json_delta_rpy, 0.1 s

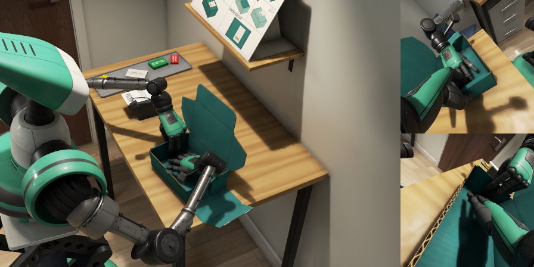R 474 -8 -20, -1 8 -100, -13 99 8, 31, tips 56 104 74, 27 144 97, 5 155 100, -18 146 97, -40 123 85. L 460 108 50, -2 3 -100, -15 99 3, 3, tips 13 -37 123, 23 -55 123, 5 -55 124, -10 -43 56, -22 -42 51. Base. Camera -45 -1075 1255, 35 66 -66, 89 -45 2

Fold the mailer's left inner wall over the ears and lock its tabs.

{"right": {"middle": {"middle_x": -0.3, "middle_y": 1.8, "middle_z": -2.0}}, "left": {"position": {"x": -0.1, "y": 0.2, "z": 0.5}, "grip": 0.00, "thumb": {"thumb_x": -2.0, "thumb_y": 11.1, "thumb_z": 3.1}, "index": {"index_x": 0.8, "index_y": -4.1, "index_z": 1.1}, "middle": {"middle_x": 0.0, "middle_y": -4.1, "middle_z": 1.1}}}
